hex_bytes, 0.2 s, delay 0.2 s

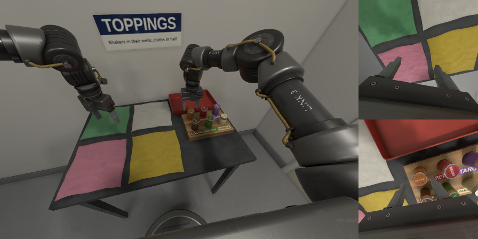R 65 449 535, 0 100 0, 98 0 18, 62. L -315 373 368, 0 100 0, 96 0 -28, 85. Base. Head -9 46. Camera 569, 0 72 70, 100 0 0

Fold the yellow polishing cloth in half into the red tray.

7BB7B479B8027EA8966EF7CF89D8338048019924EF800800800800800
